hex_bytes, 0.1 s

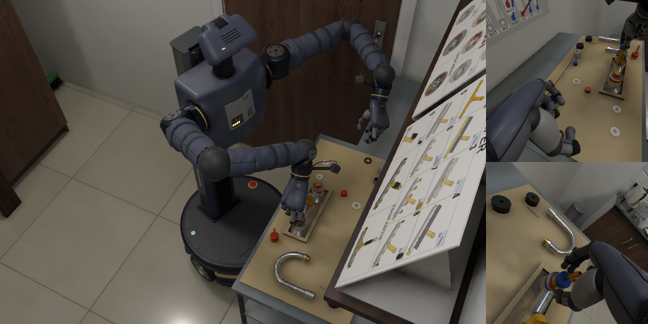R 85 1457 956, 0 100 0, -33 0 -94, 36, tips 15 21 124, 23 72 126, 6 73 126, -10 41 65, -21 39 58. L 317 1416 1245, -48 87 -13, -26 0 96, 25, tips 16 -19 106, 16 -75 108, 6 -43 74, -10 -40 66, -21 -39 59. Base. Camera 1556, -5 77 63, 100 7 0

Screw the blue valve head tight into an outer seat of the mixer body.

8038038057FC8005529F4800800800800800800800800800800800800800800800800800800800800800BCA800800800800800800800800800800800800800800800800800800
